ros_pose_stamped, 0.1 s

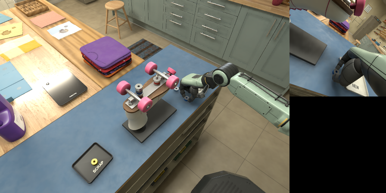R 553 -33 30, 0 0 -100, 99 -11 0, 7, tips 20 38 148, 21 76 149, 8 52 83, -13 48 74. Camera 269 484 704, 49 -42 -76, -68 -74 -3
pose: {position: {x: 0.5534, y: -0.0334, z: 0.0297}, orientation: {x: 0.745, y: 0.667, z: 0.001, w: 0.001}}
gripper: {position: 0.0068}
thumb: {thumb_x: 0.0197, thumb_y: 0.0382, thumb_z: 0.1481}
index: {index_x: 0.0212, index_y: 0.0758, index_z: 0.1494}
middle: {middle_x: 0.0079, middle_y: 0.0524, middle_z: 0.0830}
ring: {ring_x: -0.0134, ring_y: 0.0485, ring_z: 0.0739}

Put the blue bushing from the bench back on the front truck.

pose: {position: {x: 0.5535, y: -0.0334, z: 0.0655}, orientation: {x: 0.732, y: 0.681, z: 0.001, w: 0.002}}
gripper: {position: 0.0000}
thumb: {thumb_x: 0.0206, thumb_y: 0.0465, thumb_z: 0.1460}
index: {index_x: 0.0225, index_y: 0.0679, index_z: 0.1471}
middle: {middle_x: 0.0078, middle_y: 0.0525, middle_z: 0.0803}
ring: {ring_x: -0.0134, ring_y: 0.0490, ring_z: 0.0719}
